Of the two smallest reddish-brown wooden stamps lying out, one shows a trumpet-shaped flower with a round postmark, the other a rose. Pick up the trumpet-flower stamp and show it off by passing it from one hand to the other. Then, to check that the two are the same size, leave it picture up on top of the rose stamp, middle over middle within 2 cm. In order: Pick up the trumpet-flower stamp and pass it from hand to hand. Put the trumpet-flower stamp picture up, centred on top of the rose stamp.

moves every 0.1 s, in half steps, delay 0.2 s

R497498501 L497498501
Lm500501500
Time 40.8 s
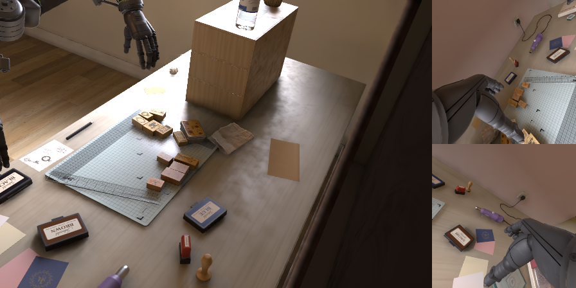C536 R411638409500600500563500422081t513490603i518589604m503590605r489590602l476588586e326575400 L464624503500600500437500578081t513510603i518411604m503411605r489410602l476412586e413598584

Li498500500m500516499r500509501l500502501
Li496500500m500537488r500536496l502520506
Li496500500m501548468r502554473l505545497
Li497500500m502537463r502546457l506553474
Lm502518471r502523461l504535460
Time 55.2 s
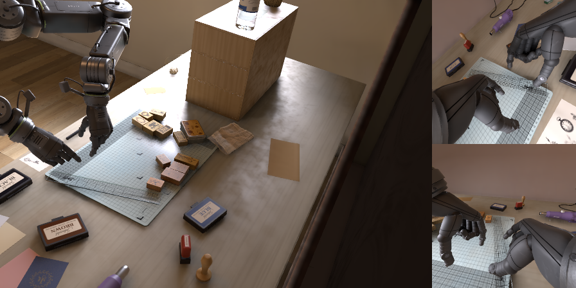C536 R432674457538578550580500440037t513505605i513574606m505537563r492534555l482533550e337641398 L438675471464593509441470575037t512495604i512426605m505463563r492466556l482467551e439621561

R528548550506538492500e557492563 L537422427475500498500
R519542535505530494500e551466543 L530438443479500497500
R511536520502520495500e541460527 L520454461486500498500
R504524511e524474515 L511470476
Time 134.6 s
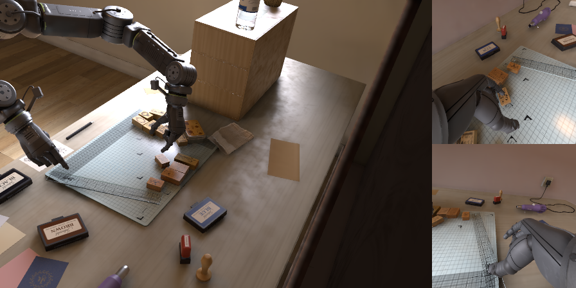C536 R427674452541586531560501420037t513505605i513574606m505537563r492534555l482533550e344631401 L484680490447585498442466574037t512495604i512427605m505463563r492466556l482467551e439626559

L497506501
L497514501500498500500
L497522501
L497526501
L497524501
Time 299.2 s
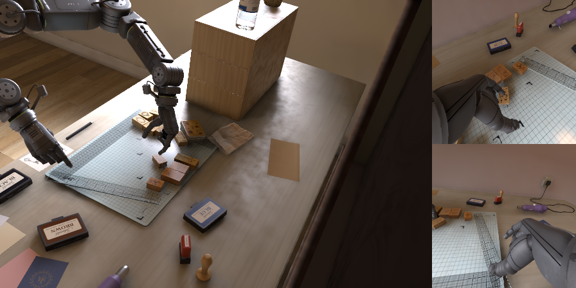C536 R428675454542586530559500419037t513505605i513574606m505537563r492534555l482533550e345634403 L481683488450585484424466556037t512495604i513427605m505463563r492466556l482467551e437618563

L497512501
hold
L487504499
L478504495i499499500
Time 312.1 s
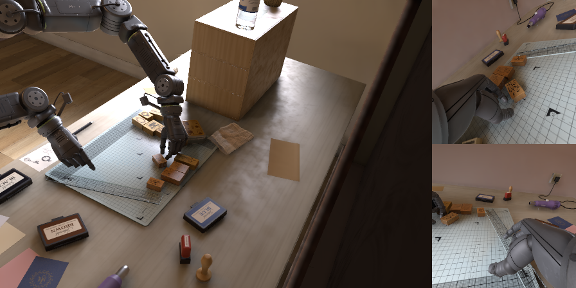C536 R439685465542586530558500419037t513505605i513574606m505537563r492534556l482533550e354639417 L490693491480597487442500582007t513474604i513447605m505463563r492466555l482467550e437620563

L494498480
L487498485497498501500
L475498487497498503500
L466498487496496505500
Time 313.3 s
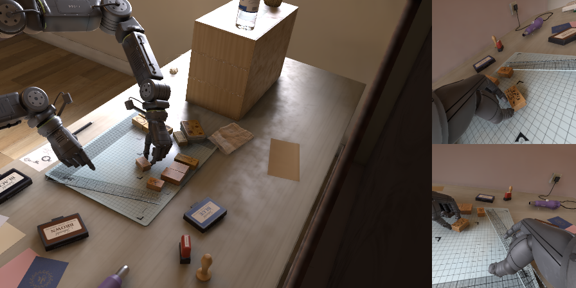C536 R440685465542586530558500419037t513505605i513574606m505537563r492534555l482533550e354639417 L478693481475595480439501579006t513474604i513447605m505463563r492466555l482467550e437620564

L443498477495496506500
L443498477495496506500
L443498477495494506500
L442498478495494506500
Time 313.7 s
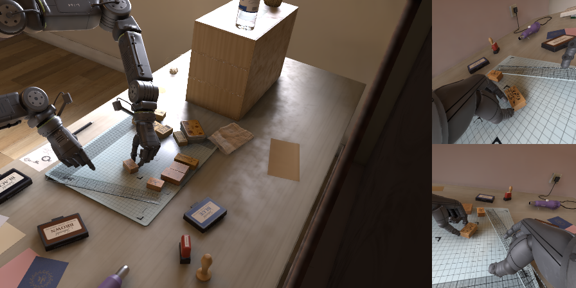C536 R439685465542586530558500419037t513505605i513574606m505537563r492534556l482533550e354639417 L470693478472593477437501577006t513474604i513447605m505463563r492466555l482467550e436618565

L446498478495496506500
L454498481495496506500
L464498486
L475496491
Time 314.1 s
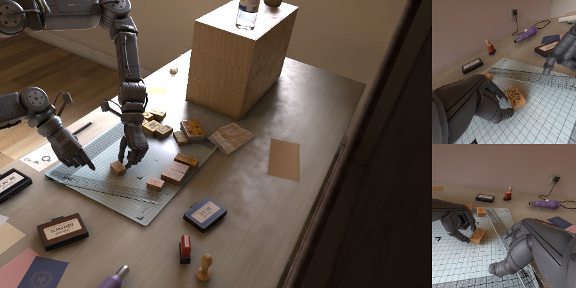C536 R439685465542586530558500419037t513505605i513574606m505537563r492534556l482533550e354639417 L461693474470592474434500576006t513474604i513447605m505463563r492466555l482467550e436618565

L488488497
L501476503t500503500i500497500
L513450501497500501500t500509500i500491500
L518426495496500505500t500514500i500486500
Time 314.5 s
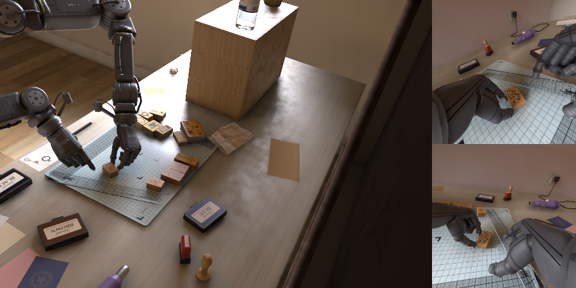C536 R440685465542586530558500419037t513505605i513574606m505537563r492534555l482533550e354639417 L457693472468591472434500575006t513474604i513447605m505463563r492466555l482467550e436618565

R506498501501496498500 L513410482495500506500t500518500i500482500
R517500501503494497500 L504402467494500508500
R531500503505490494500e500518511 L496402455494500508500
R542500504507488490500e499530517 L492406448492500508500
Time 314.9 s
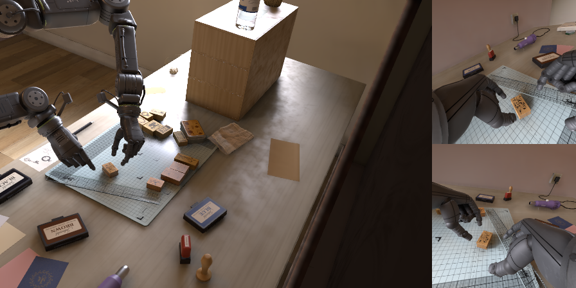C536 R440685465542586530558500419037t513505605i513574606m505537563r492534555l482533550e354639417 L460683472467590470433500575025t513487605i513434605m505463562r492466555l482467550e435614566

R544500504508486488500e497530516 L492414450493500506500
R542500504508488488500 L492424455493500506500
R534500502506490492500 L493438466
R523498502505492494500 L495454476497500503500
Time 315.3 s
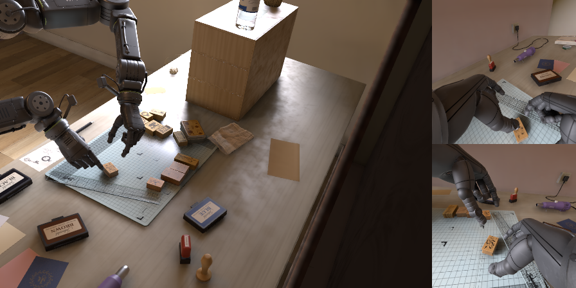C536 R446685466543583536563501422037t513505605i513574606m505537563r492534555l482533550e354642419 L459669464464587467433500575037t513495604i513427605m505463562r492466555l482467550e436615565

R513498501 L497470488
R506498501502498496500
hold
hold
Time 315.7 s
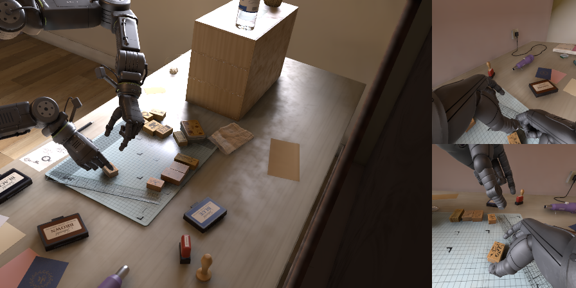C536 R451685466544580540567501426037t513505605i513574606m505537563r492534555l482533550e355643421 L459661460462586466433500575037t513495604i513427605m505463562r492466555l482467550e437617564

R497498501
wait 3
R499506497
R502512495500498500500
R502522495
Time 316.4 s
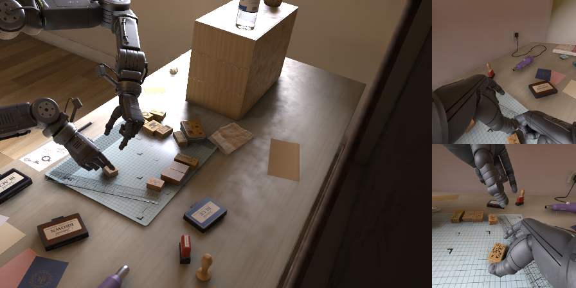C536 R451685466545580540567500426037t513505605i513574606m505537563r492534555l482533550e355643421 L459660459462586465433500575037t513495604i513427605m505463562r492466555l482467550e437617563

R502528495500496500500
R502530496
R501526498t500502500i500498500e496524514
R499522497t500504500i500496500
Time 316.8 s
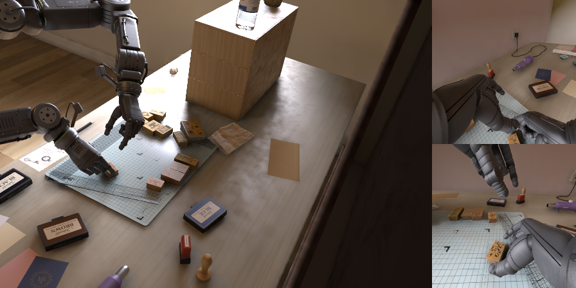C536 R452689466544580541568500427037t513505605i513574606m505537563r492534555l482533550e355644421 L459660459462586465433500575037t513495604i513427605m505463562r492466555l482467550e437617563

R498518499t500504500
Rt500504500i500496500
Rt500503500i500496500
Rt500504500i500496500
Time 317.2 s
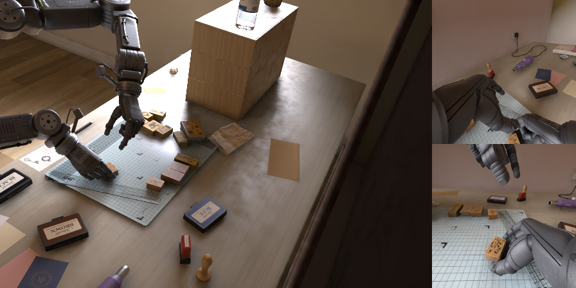C536 R452692465544580541568500427032t513508605i513570606m505537563r492534556l482533550e354647423 L459660460462586465433500575037t513495604i513427605m505463562r492466555l482467550e437617564

Rt500504500i500495500
Rt500504500i500495500
Rt500504500i500494500
Ri500496499
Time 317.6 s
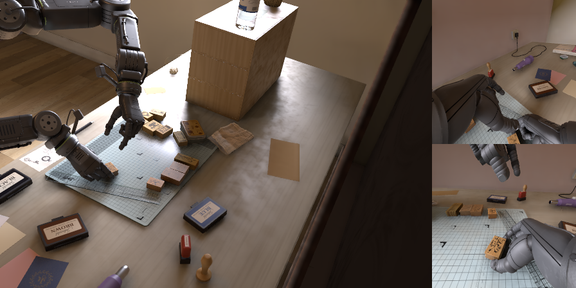C536 R452693465544580541568500427026t513512605i513565606m505537563r492534556l482533550e354648423 L459660459462586465433500575037t513495604i513427605m505463562r492466555l482467550e437617563

R497496501t500511498i501489498m500500498r500500498l500500499 L496498498
R497488501t501519496i502482496m500500497l500500498 L492498494
R496474498t501520496i502481496r500500497 L487496490
R492454492t502521496i503479495m500500497l501500498 L477494483
R487438481498502499500m500500497r500500498l501500498 L470492480
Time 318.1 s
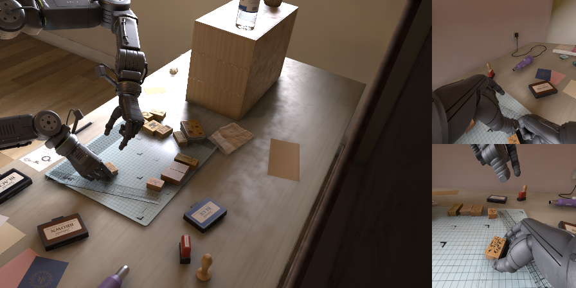C536 R452692465544580541568500427024t513514604i513563605m505537561r492534554l482533549e354648423 L459660459462586465433500574037t513495604i513427605m505463562r492466555l482467550e437617563

R478422466r500500498 L465490476
R469414451m500500497r500500498l500500498 L463490475
R461414436500502500500 L462492472
R455422425m500500497r500500498l500500498 L464496473
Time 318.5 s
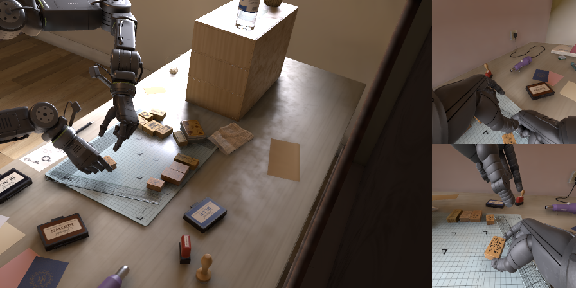C536 R451684463544580541568500426023t513514605i514563605m505537558r492534552l483533547e353644419 L455659456462586465433500574037t513495604i513427605m505463562r492466555l482467550e438619562

R453434424 L465500476
R457446430 L471504481
R465460445i501480495m500501498r500501498l500501499 L476506485
R474470460 L484508491
